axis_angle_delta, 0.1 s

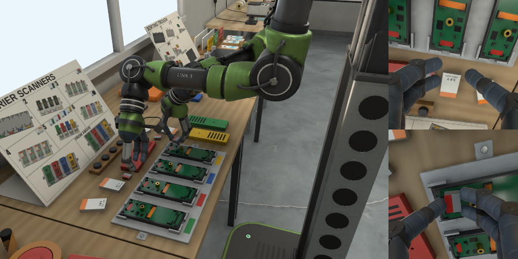R 410 59 55, 0 -2 -100, -99 11 0, 14, tips 0 -16 145, 12 15 146, -12 15 146. L 435 281 107, 0 0 -100, -9 100 0, 27, tips 0 22 145, 12 -21 146, -12 -22 146. Base. Camera 61 880 623, 28 -81 -52, -95 -33 0

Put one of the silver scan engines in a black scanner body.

right position: 0.7 1.5 -0.4; rotation: 0.10 0.01 0.99 6.5; gripper: 0.0; thumb: 0.0 0.4 -0.1; index: 0.0 -0.4 -0.1; middle: 0.0 -0.4 -0.1
left position: 0.0 0.0 0.0; gripper: 2.7; thumb: 0.0 0.0 0.0; index: 0.0 0.1 0.0; middle: 0.0 0.0 0.0
base: 0.0 0.0 0.0
